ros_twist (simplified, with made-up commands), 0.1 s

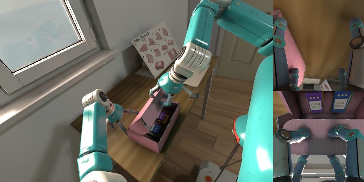R 428 2 909, 55 4 -84, 54 75 39, 46, tips 0 -30 122, 32 0 122, 0 30 122, -30 0 122. L 580 105 782, -5 -37 -93, 66 69 -31, 126, tips 0 73 124, 74 0 123, 0 -73 123, -73 0 123. Base. Camera 205 341 1273, 57 -55 -61, -78 -59 -20

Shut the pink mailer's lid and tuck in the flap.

right_twist: {linear: {x: 0.002, y: -0.003, z: 0.004}, angular: {x: -0.01, y: -0.04, z: 0.00}}
right_gripper: {position: 0.047}
right_thumb: {thumb_x: 0.000, thumb_y: -0.012, thumb_z: 0.007}
right_index: {index_x: 0.018, index_y: 0.000, index_z: 0.007}
right_middle: {middle_x: 0.000, middle_y: 0.000, middle_z: 0.000}
right_ring: {ring_x: -0.023, ring_y: 0.000, ring_z: 0.000}
left_twist: {linear: {x: 0.000, y: 0.000, z: 0.000}, angular: {x: 0.00, y: 0.00, z: 0.00}}
left_gripper: {position: 0.126}
left_thumb: {thumb_x: 0.000, thumb_y: 0.000, thumb_z: 0.000}
left_index: {index_x: -0.017, index_y: 0.000, index_z: 0.002}
left_middle: {middle_x: 0.000, middle_y: 0.000, middle_z: 0.000}
left_ring: {ring_x: 0.000, ring_y: 0.000, ring_z: 0.000}
cmd_vel: {linear: {x: 0.000, y: 0.000}, angular: {z: 0.00}}
